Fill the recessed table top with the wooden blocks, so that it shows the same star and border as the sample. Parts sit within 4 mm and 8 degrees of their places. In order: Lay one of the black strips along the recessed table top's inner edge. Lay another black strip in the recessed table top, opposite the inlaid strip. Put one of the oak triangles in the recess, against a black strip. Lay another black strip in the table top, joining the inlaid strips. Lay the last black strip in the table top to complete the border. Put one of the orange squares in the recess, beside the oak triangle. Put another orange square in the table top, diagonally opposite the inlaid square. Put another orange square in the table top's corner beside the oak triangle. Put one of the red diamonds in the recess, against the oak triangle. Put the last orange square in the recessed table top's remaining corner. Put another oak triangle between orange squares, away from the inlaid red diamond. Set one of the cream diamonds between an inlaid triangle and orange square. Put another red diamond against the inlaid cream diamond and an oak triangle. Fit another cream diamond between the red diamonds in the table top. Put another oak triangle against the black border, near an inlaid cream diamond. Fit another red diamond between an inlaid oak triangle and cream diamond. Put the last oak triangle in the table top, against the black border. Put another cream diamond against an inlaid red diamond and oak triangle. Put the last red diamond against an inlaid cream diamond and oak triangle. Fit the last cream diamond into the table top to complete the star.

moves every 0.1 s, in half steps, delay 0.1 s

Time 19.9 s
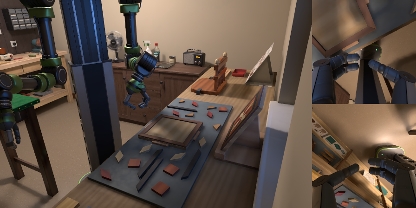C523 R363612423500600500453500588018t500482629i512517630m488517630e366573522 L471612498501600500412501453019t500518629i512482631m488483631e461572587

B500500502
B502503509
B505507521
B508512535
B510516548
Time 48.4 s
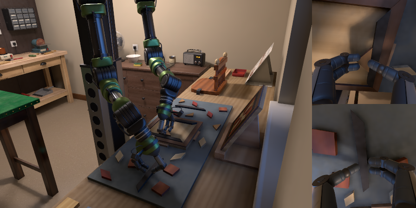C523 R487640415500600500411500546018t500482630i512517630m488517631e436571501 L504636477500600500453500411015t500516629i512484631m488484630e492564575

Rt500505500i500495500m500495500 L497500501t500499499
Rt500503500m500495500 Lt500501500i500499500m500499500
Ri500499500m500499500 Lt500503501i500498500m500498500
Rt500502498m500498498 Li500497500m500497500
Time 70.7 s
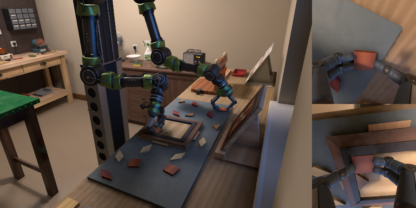C523 R493637485500600500547500588034t500475629i512526631m488526631e417572518 L590641545500600500598500480039t500529629i512473631m488473631e503569598

Rt500496500i500503500m500503500 Lt500497499i500502499m500502499
Ri500503500m500503500 Lt500496498
Lt500495498i500503499m500503499
Rt500497501
Rt500497501 Lm500503499
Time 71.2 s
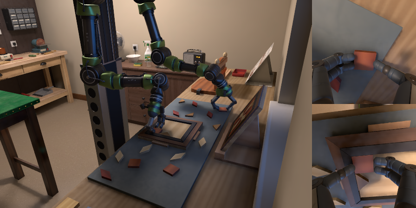C523 R493637485500600500547500588039t500473628i512529631m488529631e417572518 L590641545500600500598500480037t500527629i512473631m488473631e503569598

Rt500497501 Li500503499
R497498501 L497498501m500503499
hold
R497494501t500498501 L499494502
R500482500 L499482502t500497500i500504499m500504499
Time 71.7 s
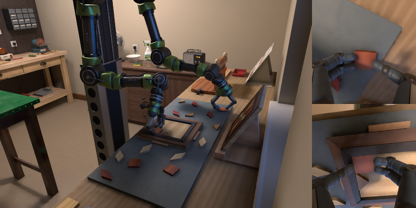C523 R493636485500600500547500588042t500470629i512529631m488529631e417572518 L590641545500600500598500480034t500525628i512474630m488474630e503569598

R500472500t500500501 L498468499t500496499
R502468490t500501500 L487452490498502499500t500495498i500504499m500504499
R504474476500502500500t500499500i500501500m500501500 L470444478500504500500t500494498i500504499m500504499
R509484447500506500500t500499500 L441450455500508500500
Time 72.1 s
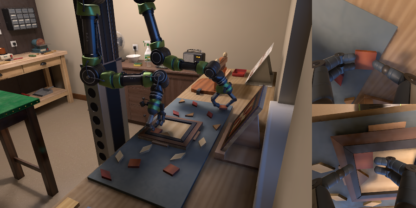C523 R493632484500600500547500588042t500470630i512529631m488529631e417572519 L589636544500600500598500480034t500526629i512475630m488475630e502569598

R517492420500508500500m500501499 L414462432500512500500
R520498398500510500500 L389478413500514500500t500494497m500505498
R525498387498512499500 L379488402500516500500
R524498382498512499500 L371496399500518500500
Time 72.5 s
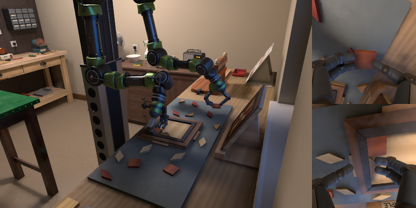C523 R496631473500600501551499586044t500469630i512530631m488530631e423572518 L577630535500600500597500475034t500526629i512475631m488475631e497570599

R525498380498512499500 L371498399499518502500
R525498380498512499500 L370498398499518502500
R524496382497512501500 L371498399499516502500
R524496382497512501500 L376500403499516502500
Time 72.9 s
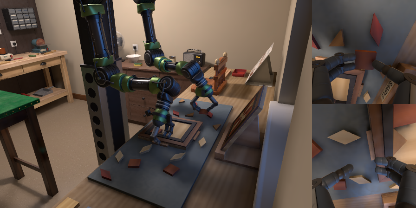C523 R501631451501600501557499582044t500469630i512530631m488530630e436572512 L554629516501600500593500464034t500526628i512475631m488475631e493571597

R524498382498512499500 L386504412499516502500
R525500387498512499500 L403510426499514502500
R523502397498512499500 L423514441500510500500
R518508412498510499500 L446516459500508500500
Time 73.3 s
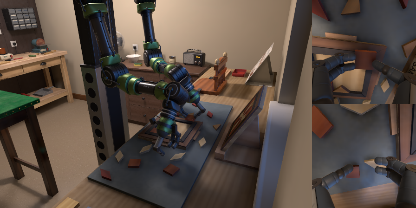C523 R505632431501600500563499578044t500469630i512530631m488530630e448570501 L535631501500600500590500456034t500526628i512475631m488475631e490570591

R514516432 L465518476
R509520454500504500500 L481514488
R506520472 L489508495
R504514486
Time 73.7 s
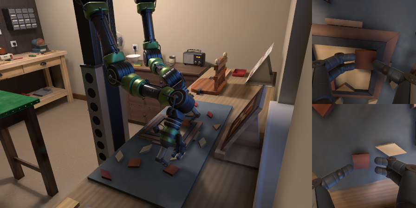C523 R507634420501600500566499575044t500469630i512530631m488530630e456566492 L530633497500600501589500454034t500526628i512475631m488475631e490569587

R502508494498502499500
hold
hold
L501498503
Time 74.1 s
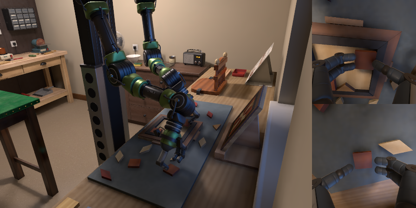C523 R508636418501600500567499575044t500469630i512530631m488530630e457564490 L529634497500600501588500453034t500526628i512475631m488475631e490569587

R499498502
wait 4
R500496504
L500498504
hold
R498498504
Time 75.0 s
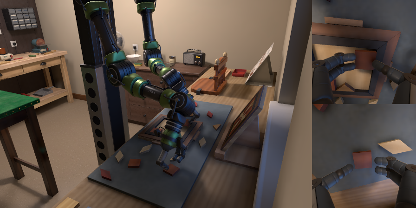C523 R508636418501600500567499575044t500469630i512530631m488530630e457564490 L529634497500600501589500453034t500526628i512475631m488475631e490569587

hold
hold
R497504501499500502500
R497512501 L499500502497500501500
R497518501 L499506502
